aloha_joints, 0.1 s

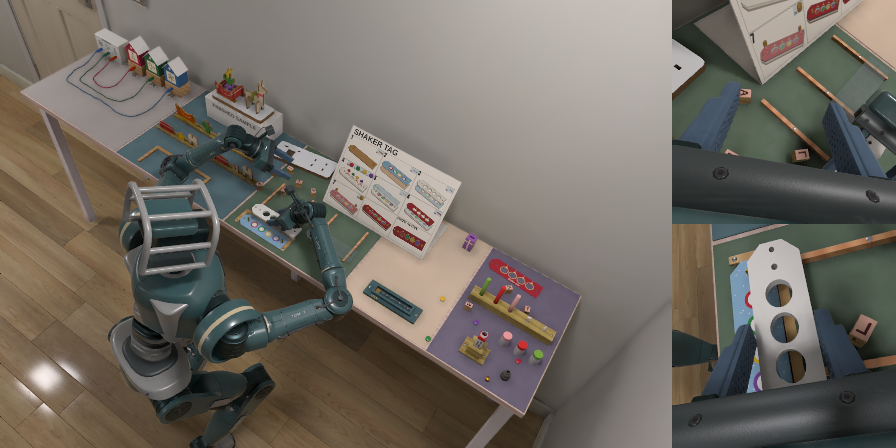R joints 82 17 -73 88 -70 66 -39, 436 107 62, -19 71 -68, 97 26 -1, 50. L joints 68 48 -33 109 -102 78 8, 537 173 186, 61 -54 -58, -66 -75 0, 70. Torso joints 247. Base. Camera -270 -874 1518, 45 44 -77, 76 -64 8
[1.191, 0.832, -0.584, 1.895, -1.781, 1.360, 0.144, 0.63, 1.429, 0.303, -1.274, 1.530, -1.216, 1.159, -0.685, 0.45, 0.247, 0.000, 0.000, 0.000]

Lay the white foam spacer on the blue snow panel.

[1.193, 0.831, -0.585, 1.894, -1.781, 1.361, 0.144, 0.63, 1.431, 0.308, -1.305, 1.629, -1.249, 1.099, -0.597, 0.45, 0.246, 0.000, 0.000, 0.000]
